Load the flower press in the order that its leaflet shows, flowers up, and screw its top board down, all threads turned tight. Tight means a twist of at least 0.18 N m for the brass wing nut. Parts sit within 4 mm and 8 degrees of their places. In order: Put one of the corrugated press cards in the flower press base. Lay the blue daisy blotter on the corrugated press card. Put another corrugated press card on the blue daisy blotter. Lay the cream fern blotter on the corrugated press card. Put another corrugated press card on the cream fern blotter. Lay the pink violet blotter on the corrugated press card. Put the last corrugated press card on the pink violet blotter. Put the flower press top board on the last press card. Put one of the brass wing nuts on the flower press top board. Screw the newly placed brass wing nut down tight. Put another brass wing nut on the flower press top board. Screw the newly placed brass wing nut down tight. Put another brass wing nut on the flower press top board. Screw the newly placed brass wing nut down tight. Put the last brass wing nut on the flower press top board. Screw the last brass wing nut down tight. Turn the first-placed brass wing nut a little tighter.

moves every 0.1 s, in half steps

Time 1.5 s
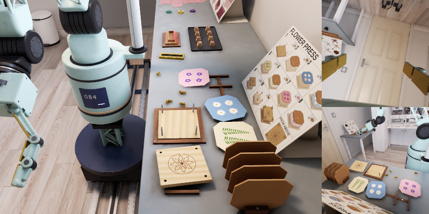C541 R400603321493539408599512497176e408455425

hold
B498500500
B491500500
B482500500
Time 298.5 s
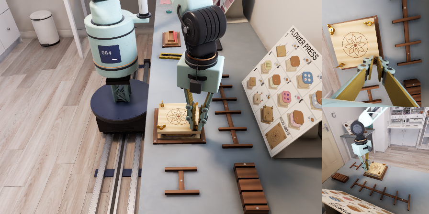C541 R522648404500600500592500461013e476503495

R500500500500582500500
R500500500500582500500
R500500500500582500500
R500500500500582500500
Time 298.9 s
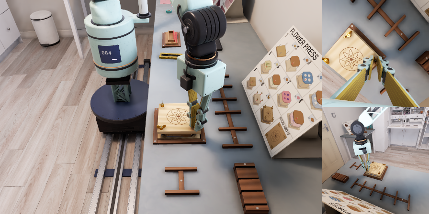C541 R522648404500600500551500414013e476503495

R500500500500582500500
R500500500500580500500
R500500500500580500500
R500500500500582500500
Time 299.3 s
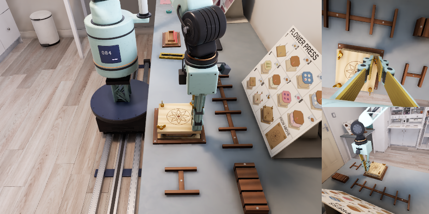C541 R522648404500600500492500400013e476503495

R500500500500582500500
R500500500500582500500
R500500500500582500500
R500500500500582500500
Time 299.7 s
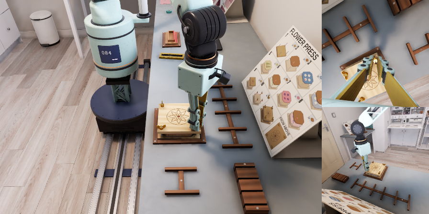C541 R522648404500600500441500419013e476503495

R500500500500582500500
R500500500500580500500
R500500500500582500500
R500500500500582500500
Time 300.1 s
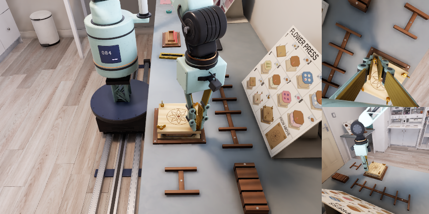C541 R522648404500600500403500477013e476503495

R500500500500582500500
R500500500500582500500
R500500500500580498500
R500500500500580498500
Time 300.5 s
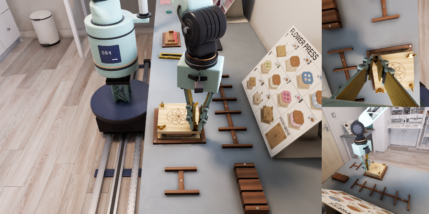C541 R522648404500600500407500538013e476503495

R500500500500582500500
R500500500500582500500
R500500500500582500500
R500500500500582500500
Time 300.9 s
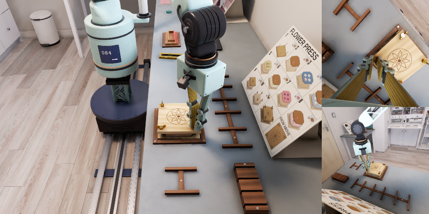C541 R522648404500600500447500585013e476503495

R500500500500582500500
R500500500500582500500
R500500500500580500500
R500500500500580500500
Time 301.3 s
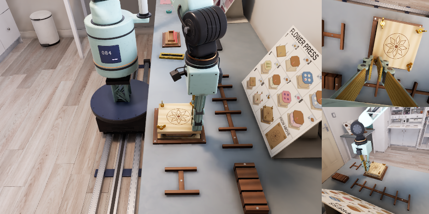C541 R522648404500600500507500600013e476503495

R500500500500582498500
R500498500500582498500
R500498500500582500500
R500500500500582500500
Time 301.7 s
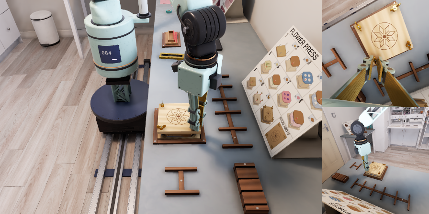C541 R522648404500600500564500577013e476503495

R500500500500562500500
R500500500500530500500
hold
hold
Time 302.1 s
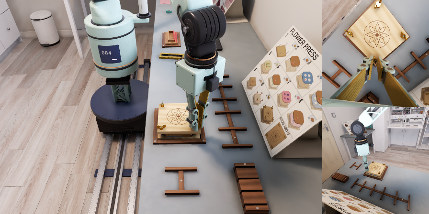C541 R522648404500600500579500561013e476503495

R500500500500498500525
R500500500500492500500
R500500500500462500500
R500500500500432500500
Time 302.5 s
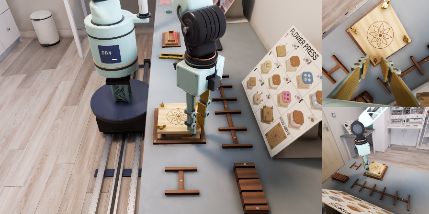C541 R522648404500600500565500576038e476503495

R500500500500420500500
R500500500500418500500
R500500500500420500500
R500500500500420500500
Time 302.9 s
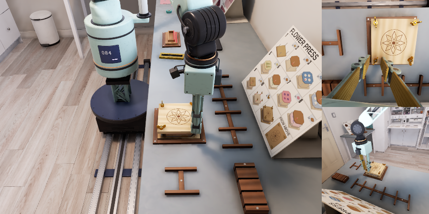C541 R522648404500600500509500600038e476503495

R500500500500420500500
R500500500500420500500
R500500500500420500500
R500500500500420500500
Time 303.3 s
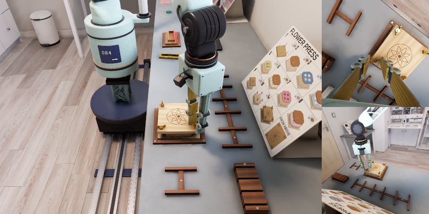C541 R522648404500600500450500587038e476503495

R500500500500420500500
R500500500500420500500
R500500500500420500500
R500500500500420500500
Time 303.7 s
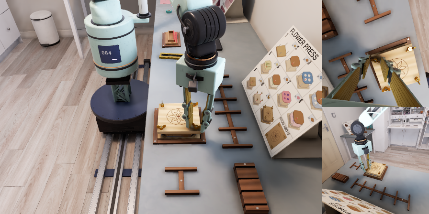C541 R522648404500600500409500542038e476503495

R500500500500420500500
R500500500500420500500
R500500500500420500500
R500500500500420500500
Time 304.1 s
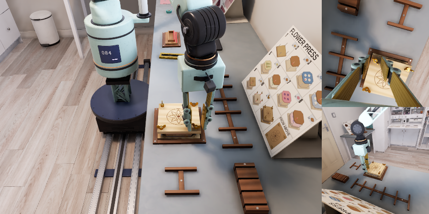C541 R522648404500600500401500489038e476503495

R500500500500420500500
R500500500500420500500
R500500500500418500500
R500500500500420500500
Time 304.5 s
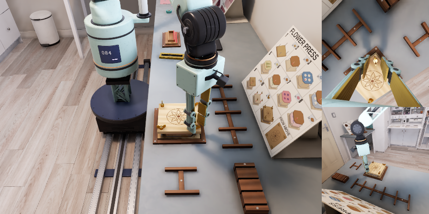C541 R522648404500600500426500433038e476503495

R500500500500420500500
R500500500498420500500
R500500500498420500500
R500500500500420500500
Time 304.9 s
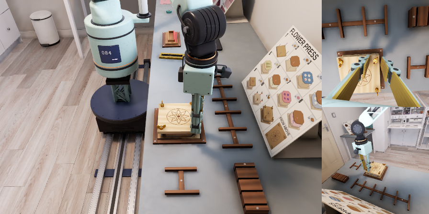C541 R522648404500600500485500401038e476503495

R500500500500420500500
R500500500500420500500
R500498500500420500500
R500500500500420500500
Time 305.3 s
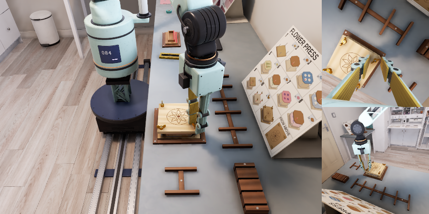C541 R522648404500600500545500411038e476503495

R500500500500420500500
R500500500500420500500
R500500500500420500500
R500500500500420500500
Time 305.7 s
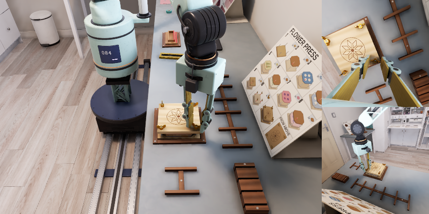C541 R522648404500600500588500453038e476503495

R500500500500420500500
R500500500500420500500
R500500500500420500500
R500500500500432500500
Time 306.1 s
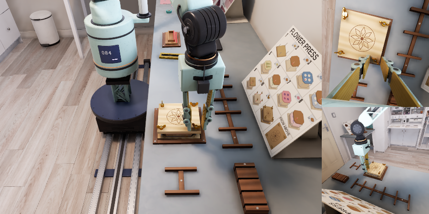C541 R522648404500600500599500512038e476503495

R500500500500464500500
hold
hold
R500500500500502500476
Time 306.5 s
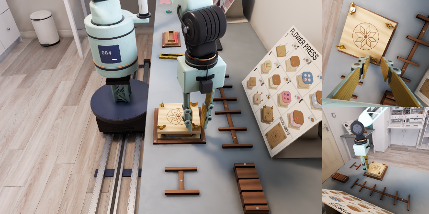C541 R522648404500600500598500521038e476503495

R500500500500502500500
R500500500500504500500
R500500500500510500500
R500500500500538500500
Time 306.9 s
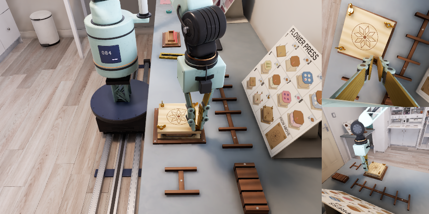C541 R522648404500600500599500514014e476503495

R500500500500566500500
R500500500500580500500
R500500500500582500500
R500500500500580500500
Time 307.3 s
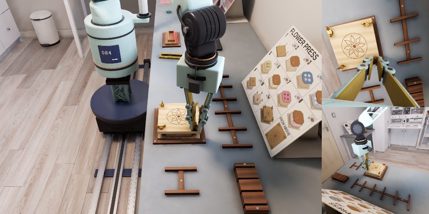C541 R522648404500600500590500456014e476503495

R500500500500580500500
R500500500500580500500
R500500500500580500500
R500500500500580500500
